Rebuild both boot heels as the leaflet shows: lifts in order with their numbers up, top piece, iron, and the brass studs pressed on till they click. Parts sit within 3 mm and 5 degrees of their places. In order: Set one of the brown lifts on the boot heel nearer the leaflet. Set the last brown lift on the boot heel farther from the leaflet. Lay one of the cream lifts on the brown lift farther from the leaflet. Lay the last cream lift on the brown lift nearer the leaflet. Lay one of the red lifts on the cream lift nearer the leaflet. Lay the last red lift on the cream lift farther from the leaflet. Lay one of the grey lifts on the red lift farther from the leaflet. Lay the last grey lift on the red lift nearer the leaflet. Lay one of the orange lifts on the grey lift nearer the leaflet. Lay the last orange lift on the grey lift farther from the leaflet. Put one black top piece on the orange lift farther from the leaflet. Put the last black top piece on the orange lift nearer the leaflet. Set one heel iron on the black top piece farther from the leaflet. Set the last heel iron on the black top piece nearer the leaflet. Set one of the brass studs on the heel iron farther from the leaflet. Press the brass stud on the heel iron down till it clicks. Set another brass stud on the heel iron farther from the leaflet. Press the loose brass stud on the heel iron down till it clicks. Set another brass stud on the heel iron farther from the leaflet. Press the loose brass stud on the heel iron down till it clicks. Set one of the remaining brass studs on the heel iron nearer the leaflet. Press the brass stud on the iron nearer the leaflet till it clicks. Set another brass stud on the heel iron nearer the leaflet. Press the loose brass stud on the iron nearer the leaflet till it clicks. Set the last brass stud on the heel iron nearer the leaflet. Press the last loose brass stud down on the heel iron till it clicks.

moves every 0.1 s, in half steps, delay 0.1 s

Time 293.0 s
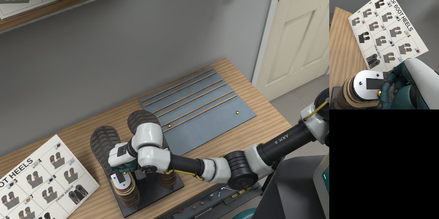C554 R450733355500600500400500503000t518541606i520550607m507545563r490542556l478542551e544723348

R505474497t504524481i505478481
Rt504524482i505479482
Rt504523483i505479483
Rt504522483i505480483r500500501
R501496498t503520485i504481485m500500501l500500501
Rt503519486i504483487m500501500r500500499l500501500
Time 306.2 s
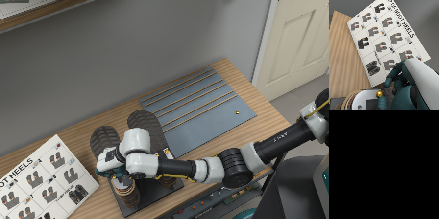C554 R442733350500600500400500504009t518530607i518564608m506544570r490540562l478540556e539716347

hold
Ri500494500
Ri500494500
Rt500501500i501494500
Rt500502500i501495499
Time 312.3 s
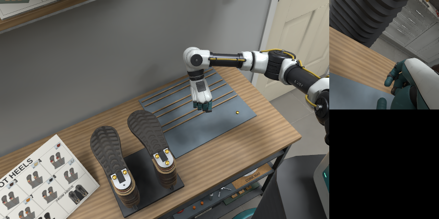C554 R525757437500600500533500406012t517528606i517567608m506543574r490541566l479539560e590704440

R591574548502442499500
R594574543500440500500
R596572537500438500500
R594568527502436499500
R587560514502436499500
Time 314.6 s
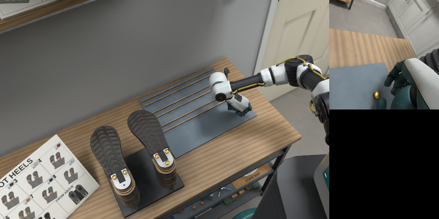C554 R565792453500600500596500472012t517528606i517567608m506543574r490541566l479539560e609710439

R500520500
R499514498
R499506496
R499500496500500500500
hold
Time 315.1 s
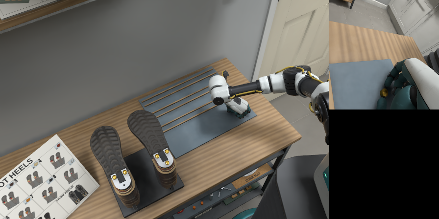C554 R564797454500600500596500473012t517528606i517567608m506543574r490541566l479539560e608718434

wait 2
Rt500504500i500495500
hold
Ri501495500
Rt500502500i501495500
Rt500502500i501495500
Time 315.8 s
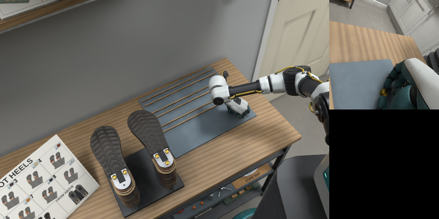C554 R564797454500600500596500473006t518532606i518561608m506543574r490541566l479539560e608718434

Rt500502500i500495500
Rt500499500i500499500
Rt500502498i500498498m500501499r500500499l500500499
Rt501505497i501496497m500500497r500500497l500500497
Rl501500497
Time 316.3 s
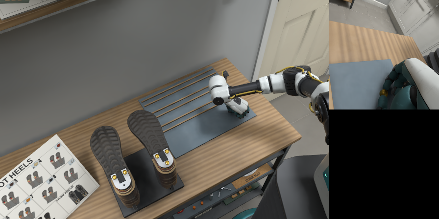C554 R564797454500600500596500473003t517533606i518558607m506543573r490541565l479539559e608718434

R499494498t501505498i501494498m500500497r500500497
R500492500m500500497r500500497l501501497
R500486500t500505498m500500497
R499480498m500500497r500500497l500500498
R499474498m500500497l500500498
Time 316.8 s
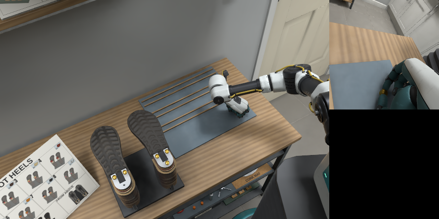C554 R564796454500600500596500473002t518534606i519558608m506543568r490541560l480540554e608717434

R501470498i501493497m500500497r500501497l500500498
R501472498
R501476498m500501498l500501499
R499484498r499501498l500501499
hold
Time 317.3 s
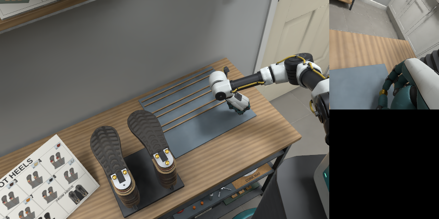C554 R565790454500600500596500473002t518534606i518558608m506544564r490541557l479540552e609709439

hold
R479488499500520500500m500501499r500501499l500501499
R455480502500542500500
R433464497500558500500
R422448485500562500500
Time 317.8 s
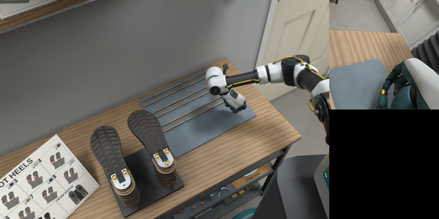C554 R558787454500600500589500455003t518534606i518558608m506545563r490543556l478541551e605710439

R415430475500564500500
R410418466500564500500
R413412459500560500500
R414410454500556500500
R416412450500552500500
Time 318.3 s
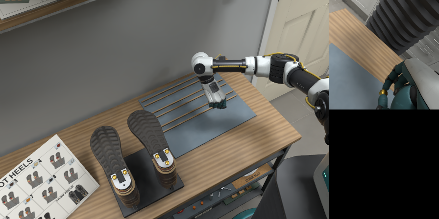C554 R536768447500600500552500414003t518534606i518558608m506545563r490543556l478542551e594707439

R416412448500552500500
R417412445500550500500
R419414443500548500500
R419414436501546502500
R419416435501546502500
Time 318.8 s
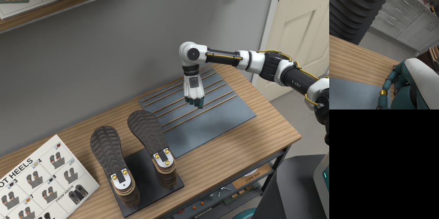C554 R514746433501600500509500400003t518534606i518558608m506545563r490543556l478542551e585704439

R420420432500544500500
R420424430498544501500
R419428426498544501500
R418432422500544500500
R418438418500544500500
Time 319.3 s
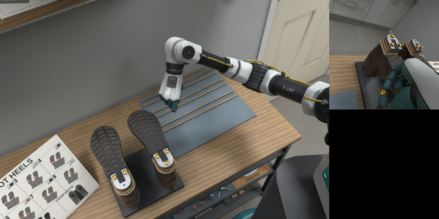C554 R492727415500600499470500405003t518534606i518558608m506545563r490543556l478542551e570709431

R417444414501542502500
R418452410501542502500
R419462405502542499500
R420476401502542499500
R422492399502540501500
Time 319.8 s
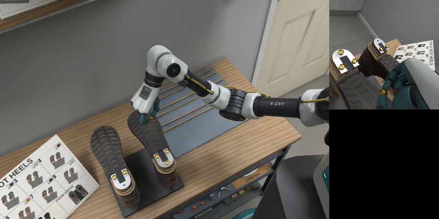C554 R470715392501600499436500423003t518534606i518558608m506545563r490543556l478542551e547715405

R426512398501538502500t500505498i502493495
R432530398501536502500
R442550406502530501500
R451560416502526501500
R464558435502520501500
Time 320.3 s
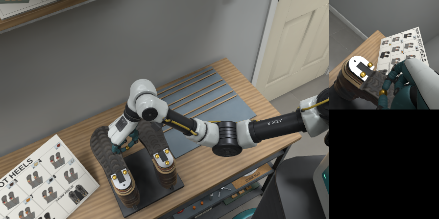C554 R452721367500600499416500446003t517534606i519558608m506545563r490543556l478542551e536716372

R478546456502512501500
R492528477500506500500
R499514490
R501504498
hold
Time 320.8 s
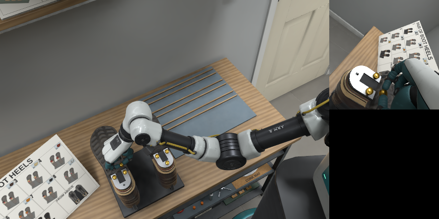C554 R447730358500600499411500454003t517534606i519558608m506545563r490543556l478542551e537717362

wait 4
R504496499
hold
R504496499
hold
hold
hold
R507498478
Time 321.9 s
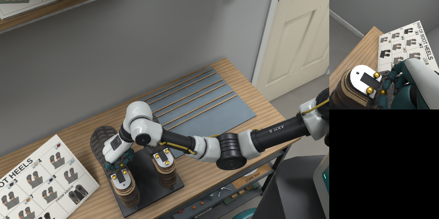C554 R448730359500600499411500454003t517534606i519558608m506545563r490543556l478542551e537718362

R509500456
R510500444502500501500
R510500446
R510502452
R508506461
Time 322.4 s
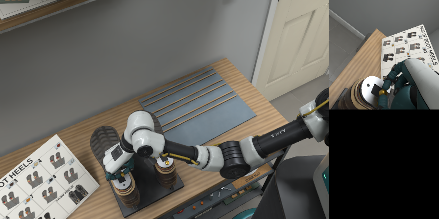C554 R449731349500600500411500454003t517534606i519558608m506545563r490543556l478542551e539719354

R506510474
R503512487
R503512495
R503510497
R501506498
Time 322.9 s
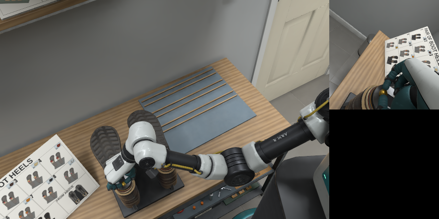C554 R450734343500600500411500454003t517534606i519558608m506545563r490543556l478542551e541720350

R501500498
hold
Rt501505498i500494497
hold
Rt501503499i501497499
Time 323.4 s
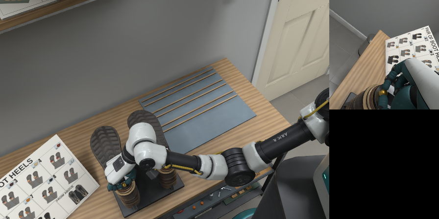C554 R450735343500600500411500454003t517533606i519558608m506545563r490543556l478542551e541721350

R501494498t499500500i501500500
R501492498t500498500i501502500
R503490497500502500500t500495501i500504500
R504486499
R502484499t500499500i499503500m500499502r500499502l500499501
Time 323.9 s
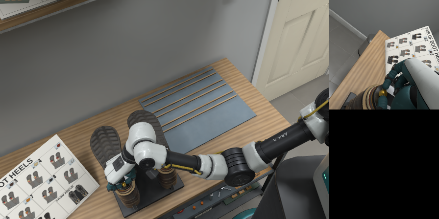C554 R450735343500600500411500454007t517531607i519560608m506545563r490543556l478542551e541720350

R502486501t500501499m500499505
Rm500500506r500500505l500499504
Ri499501500m500500506r500499504
Rm500500506r500499507l501499506
Rm500499505
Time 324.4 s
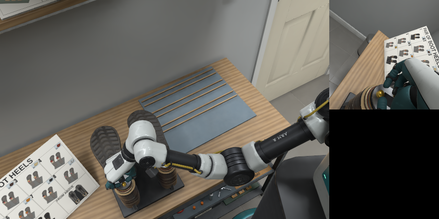C554 R450733344500600500411500454009t517530607i518563608m506544569r490542560l478540554e541720350

Rt500505500i500495500r500499504l501499504
hold
Ri501494500
Rt500502500i501494500
Ri501494500
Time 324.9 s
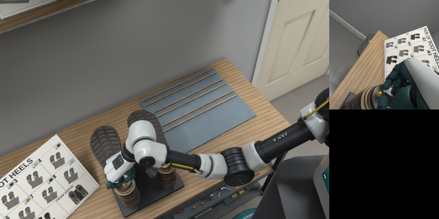C554 R450733344500600500411500454002t517534607i518559608m506543574r490540566l479539559e541720350

Rt500502500i500494499
Rt500502500i500496499
Rt500503500
Rt500504500
R501500498t500505500
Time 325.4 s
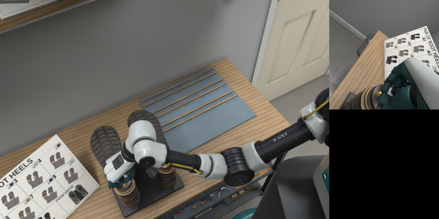C554 R450733344500600500411500454000t517537607i519552608m506543574r490540566l479539559e541720350

R501506498t500502500
R503514497t501502498i501497498m500500499r500500499l500500499
R503520497t501506496i501492496m500500497r500500498l500501498
R503526497t503516489i504484489r500500497l500500497
R504532499t504524482i505478482m500500497r500500497l501500497
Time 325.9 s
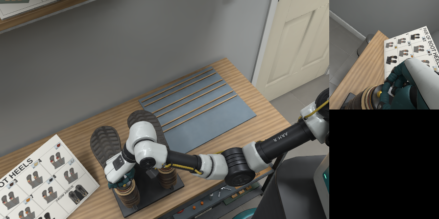C554 R450734344499600500411499454000t517540605i519551607m506543572r490540565l479539558e541720350

R504538499t505525482i506478482m500500497r500500497l501501498
R504540501m500500497r500500497l501501498
Rm500500497r500500497l500500498
Rm500500497r500500497l500500498
Rm500500497r500501497l500500498
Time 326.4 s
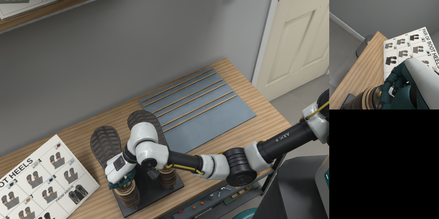C554 R450734343497600500411497455000t517541604i520551606m506544568r490540560l479540554e541721350

Rm500500497l500501498
Rm500501498
R502530499m500501498r499501499l500501499
R502512499l500501499
R502494499m500501499r500501499
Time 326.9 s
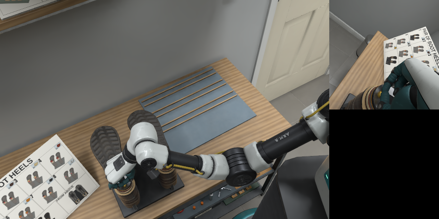C554 R450734343498600500411498455000t517541605i519551606m506545563r490541557l478541552e541721350

R504476499r500501499
R504466499t505524481i506477481r500502499
R506468498t505525480
R505480497t504523482i505479482
Rt504520486i504482486m500500501
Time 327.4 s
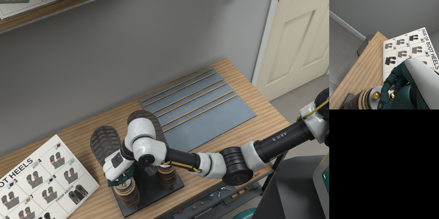C554 R450729344500600500411500454000t517541606i519550607m506545562r490543556l478542551e540718350

Ri504483486m500499502r500499501l500500501
hold
Rt504520485i504482485
Rt504519486i504484486m500501498r500501498l500501498
Rt503515489i503487489
Rt502512491i503490492m500501497r500501498
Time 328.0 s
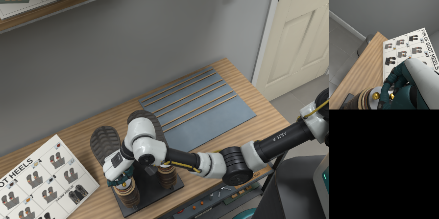C554 R450729344500600500411500454000t517541606i519550607m506545564r490542556l478542551e539718350

Rt502509493i502493494m500501497r499501498l500501498
R506490498t502505497i502495498m500500498
R515464496t501491511i498509512m500498503r500499502l501499502
R531440494t499465520i495539521m500498507r500498507l501498505
R559428489t496449514i495555512m500499512r500497509l501497507
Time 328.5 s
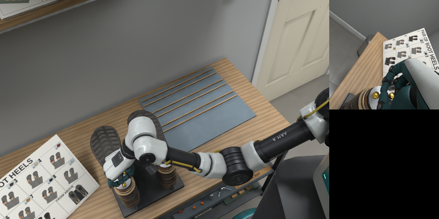C554 R451726344500600500411500454000t518539609i521552611m506545561r490543554l478543549e539718349

R577432486t499461505m500500510
R573448487t499477497
R555464490t500492498i500505498r500500502l500500502
R528482495i499501500m500500501r500500502
Rr500500502l500500502
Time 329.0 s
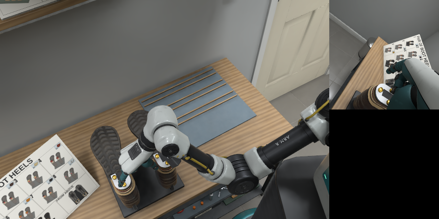C554 R467712341499600500411499455073t515488623i516607623m506544574r490540563l478540556e542718342

Rr500500502
hold
Ri500499500l501500501
R505496497t500501500
hold
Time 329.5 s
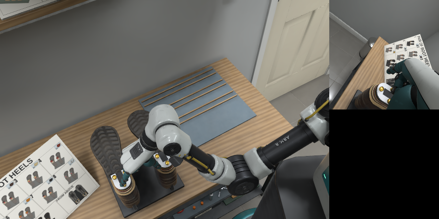C554 R467712341500600500411500454073t515487622i515606623m506544574r490540566l478540559e542718342

Rl500499501
hold
hold
hold
hold
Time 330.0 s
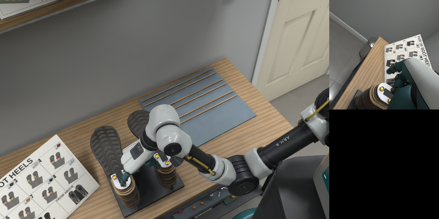C554 R468712341500600500411500454072t515488623i515606623m506544574r490540566l478539560e542718342

hold
hold
R501496498
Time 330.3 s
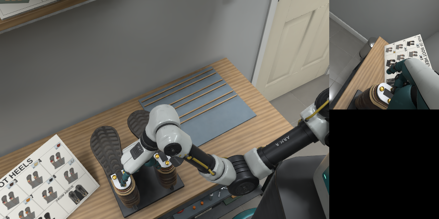C554 R468712341500600500411500454072t515488623i515606623m506544574r490540566l478539560e542718342

hold
hold
hold
hold
hold
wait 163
done
